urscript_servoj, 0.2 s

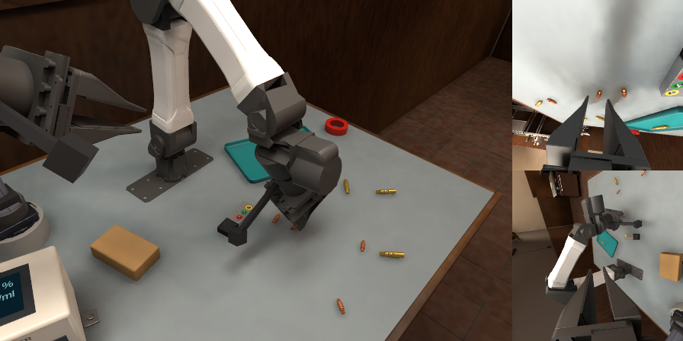R joints 52 -5 90 42 58 -117, 287 79 324, 1 86 -51, 10 -50 -86, 19. L joints 4 4 124 43 121 72, 356 332 26, 17 51 -84, -95 32 0, 30. Camera 584 -111 527, -46 64 -62, 79 62 5
servoj([0.9051, -0.0945, 1.5720, 0.7289, 1.0189, -2.0482]) # right
rq_move(192) # right
servoj([0.0701, 0.0646, 2.1645, 0.7514, 2.1179, 1.2645]) # left
rq_move(153) # left

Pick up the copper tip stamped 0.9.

sync()
